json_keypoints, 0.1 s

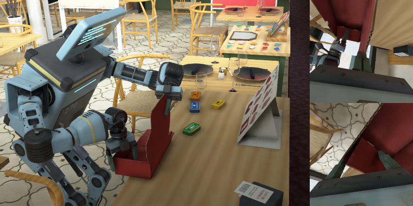R 485 -208 832, 11 -1 -99, 50 87 4, 98. L 580 -8 986, 12 -76 -64, 99 15 1, 2. Base. Camera 1196 -1307 1692, -41 81 -42, 90 44 -4
{"right": {"points": [471.9, -206.7, 950.8, 455.8, -259.4, 829.0, 514.5, -157.4, 834.1]}, "left": {"points": [565.9, 83.1, 1063.2, 591.2, -6.0, 986.2, 569.1, -9.3, 986.0]}, "base": [0.0, 0.0, 0.000]}

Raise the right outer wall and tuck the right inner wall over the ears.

{"right": {"points": [473.6, -203.7, 944.8, 494.0, -250.3, 825.9, 514.8, -156.2, 831.8]}, "left": {"points": [567.3, 82.4, 1059.2, 590.5, -6.7, 981.7, 570.8, -9.7, 981.7]}, "base": [0.0, 0.1, 0.000]}
